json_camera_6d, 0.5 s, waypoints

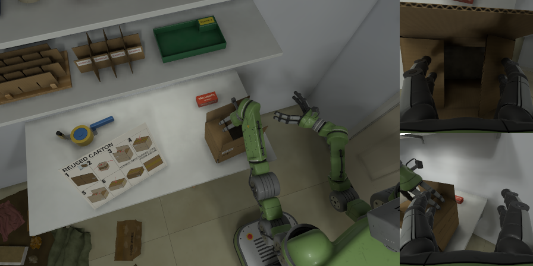R 401 -127 1194, -71 -56 41, 69 -66 30, 126, tips 19 -74 146, 18 74 147, -18 74 147, -18 -74 146. L 176 -59 1267, -7 13 99, 91 -40 12, 126, tips 19 74 146, 18 -74 147, -18 -70 148, -18 77 146. Base. Camera 1335, 1 -42 -91
{"right": {"position": [0.401, -0.127, 1.194], "rotation": [-0.105, -0.500, -0.860, 0.692, -0.658, 0.298], "gripper": 0.126, "thumb": [0.019, -0.074, 0.146], "index": [0.018, 0.074, 0.147], "middle": [-0.018, 0.074, 0.147], "ring": [-0.018, -0.074, 0.146]}, "left": {"position": [0.176, -0.059, 1.267], "rotation": [-0.409, -0.908, 0.091, 0.910, -0.397, 0.120], "gripper": 0.126, "thumb": [0.019, 0.074, 0.146], "index": [0.018, -0.074, 0.147], "middle": [-0.018, -0.070, 0.148], "ring": [-0.018, 0.077, 0.146]}, "base": [0.000, 0.000, 0.000]}

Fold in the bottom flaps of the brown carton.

{"right": {"position": [0.359, -0.103, 1.169], "rotation": [0.037, -0.391, -0.920, 0.715, -0.633, 0.298], "gripper": 0.126, "thumb": [0.018, -0.075, 0.146], "index": [0.018, 0.074, 0.147], "middle": [-0.018, 0.074, 0.147], "ring": [-0.018, -0.075, 0.146]}, "left": {"position": [0.175, -0.056, 1.277], "rotation": [-0.393, -0.915, 0.090, 0.909, -0.373, 0.184], "gripper": 0.126, "thumb": [0.018, 0.075, 0.147], "index": [0.018, -0.074, 0.147], "middle": [-0.018, -0.074, 0.147], "ring": [-0.018, 0.073, 0.147]}, "base": [0.000, 0.000, 0.000]}
